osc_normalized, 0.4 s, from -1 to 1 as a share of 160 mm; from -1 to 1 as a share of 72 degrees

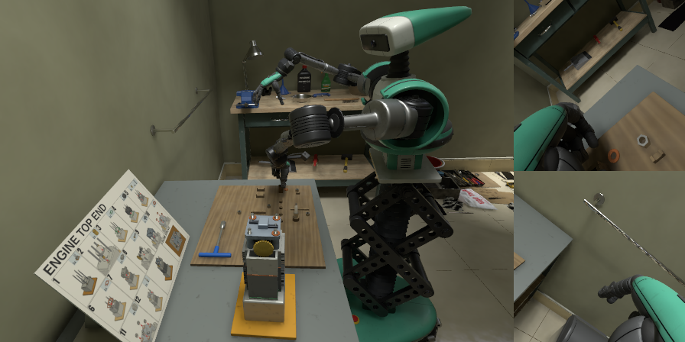R 507 -245 321, 0 1 -100, 98 17 1, 96, tips 15 -13 123, 23 104 125, 6 106 125, -10 40 66, -22 39 59. L 405 2 40, -1 0 -100, -3 100 0, 15, tips 17 -25 106, 17 -68 108, 7 -44 74, -10 -40 66, -21 -39 59. Base. Camera 266 1081 646, 21 -87 -44, -98 -21 -4

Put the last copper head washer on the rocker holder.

[0.000, 0.000, 0.000, 0.000, 0.000, 0.000, -1.00, 0.000, 0.000, 0.000, 0.000, 0.000, 0.000, 0.000, 0.000, 0.000, 0.000, 0.000, 0.000, 0.000, 0.000, 0.000, -0.021, -0.056, -0.166, 0.000, 0.000, -0.003, 0.68, 0.000, 0.000, 0.000, 0.000, 0.000, 0.000, 0.000, 0.000, 0.000, 0.000, 0.000, 0.000, 0.000, 0.000, 0.000, 0.000, 0.000, 0.000]
